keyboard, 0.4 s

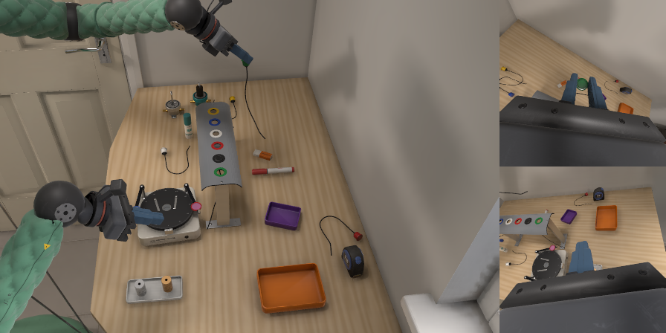R -191 796 633, 75 59 31, 39 0 -92, 0. L -3 674 1080, 70 69 17, 37 -15 -92, 20. Base. Camera 1078, 1 71 71, 100 -1 0

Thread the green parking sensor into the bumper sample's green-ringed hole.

L> a40 r10 s78 i7 e6 l7 x20
